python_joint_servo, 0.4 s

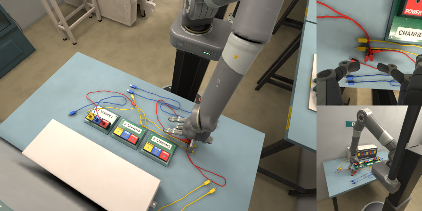R joints -36 46 -16 116 -142 -35 -84, 461 175 57, -12 -1 -99, 1 -100 1, 42, tips 0 -35 158, 30 124 157, 0 30 159, -30 124 158. Torso joints 901. Base. Camera 778 136 839, -44 -20 -87, -43 90 1
arm.servo_j([-0.636, 0.797, -0.285, 2.019, -2.482, -0.603, -1.466])
arm.gripper.move(0.042)
arm.move_thumb(0.000, -0.035, 0.158)
arm.move_index(0.030, 0.124, 0.157)
arm.move_middle(0.000, 0.030, 0.159)
arm.move_ring(-0.030, 0.124, 0.158)
torso.move(0.901)
base.move(0.000, 0.000, 0.000)

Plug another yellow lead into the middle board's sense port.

arm.servo_j([-0.634, 0.916, -0.270, 1.949, -2.470, -0.610, -1.452])
arm.gripper.move(0.039)
arm.move_thumb(0.000, -0.032, 0.158)
arm.move_index(0.030, 0.125, 0.157)
arm.move_middle(0.000, 0.030, 0.161)
arm.move_ring(-0.030, 0.125, 0.156)
